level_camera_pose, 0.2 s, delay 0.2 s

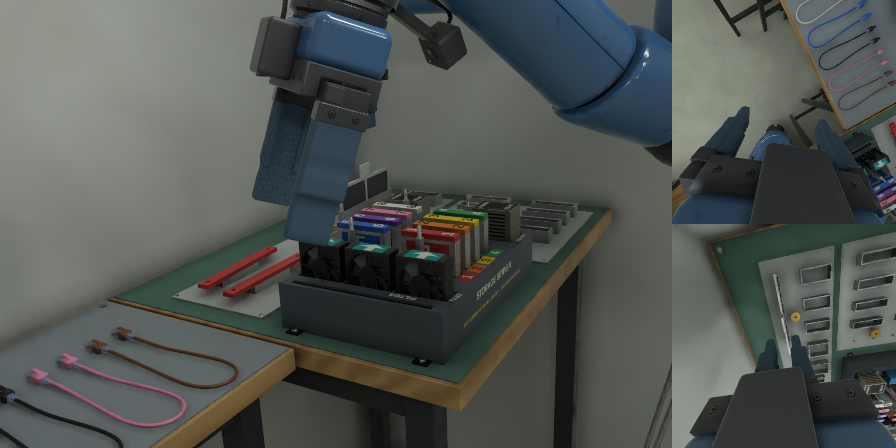R 36 180 1248, 0 100 0, 84 0 -54, 22. L -40 116 440, -33 94 -9, -29 0 96, 94. Base. Camera 352, -2 29 96, 100 7 0
R509545562500600500584500446022 L490529360467594491471500596094 B500500500

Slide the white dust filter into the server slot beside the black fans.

R509550562 L490534360
